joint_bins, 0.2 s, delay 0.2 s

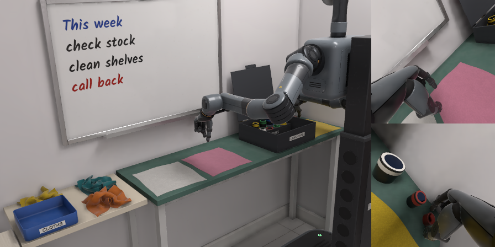R joints 8 16 5 81 8 -49 -12, 590 -424 23, 7 -25 -96, 100 8 5, 27, tips 17 16 124, 26 76 125, 6 44 75, -13 40 66. L joints -33 57 13 122 59 -48 -2, 417 448 142, 2 -1 -100, -98 20 -2, 20, tips 17 -21 124, 26 -71 125, 6 -44 75, -13 -40 67. Torso joints 717. Base. Camera -890 1463 740, 78 -54 -30, -58 -81 -5

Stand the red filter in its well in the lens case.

128 128 128 128 128 128 128 46 128 129 128 128 126 128 128 128 128 128 128 128 128 128 128 128 128 128 128 53 128 128 128 128 128 128 128 128 128 128 128 128 128 128 128 128
